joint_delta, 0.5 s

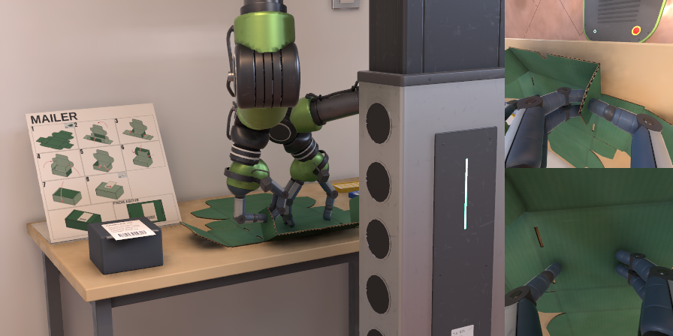R joints -40 4 71 -31 -99 -45, 385 -41 19, 7 1 -100, 2 100 1, 78, tips 0 -48 145, 12 47 146, -12 47 146. L joints -23 -23 102 -16 -80 -64, 300 103 50, 8 -43 -90, 5 90 -43, 0, tips 0 7 128, 12 -8 130, -12 -8 131. Torso joints 780. Base. Camera -1144 844 492, 88 -43 -20, -44 -90 -3

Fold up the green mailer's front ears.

R497503480496510506501t500502501i500502502m500500500 L563612384535463423501t500493497i500508496m500509493 T499 B500500500
